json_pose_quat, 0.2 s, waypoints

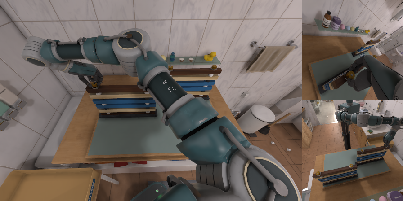R 634 -31 1148, 0 0 -100, 5 -100 0, 19, tips 15 29 124, 24 63 125, 6 63 126, -10 43 56, -22 42 51. Base. Head -32 50. Camera 121 -43 1524, 55 -34 -76, -53 -85 0
{"arm": {"position": [0.634, -0.031, 1.148], "rotation": [0.000, 1.000, 0.024, 0.000], "gripper": 0.019, "thumb": [0.015, 0.029, 0.124], "index": [0.024, 0.063, 0.125], "middle": [0.006, 0.063, 0.126], "ring": [-0.010, 0.043, 0.056], "little": [-0.022, 0.042, 0.051]}, "base": [0.000, 0.000, 0.000], "head": [-0.559, 0.865]}

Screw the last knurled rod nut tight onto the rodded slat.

{"arm": {"rotation": [0.000, 0.999, 0.043, 0.000], "gripper": 0.017, "thumb": [0.015, 0.030, 0.124], "ring": [-0.010, 0.044, 0.056], "little": [-0.021, 0.041, 0.052]}}
